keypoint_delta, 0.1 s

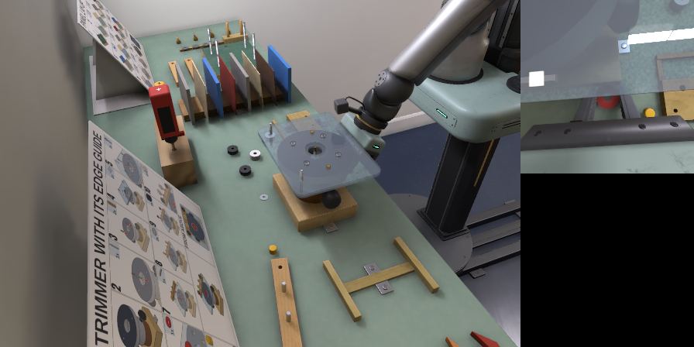R 145 625 717, -49 86 -17, -33 0 94, 35. Base. Camera 641, -3 66 75, 100 5 0

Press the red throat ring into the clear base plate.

R503492502489500533512500468 B500500500
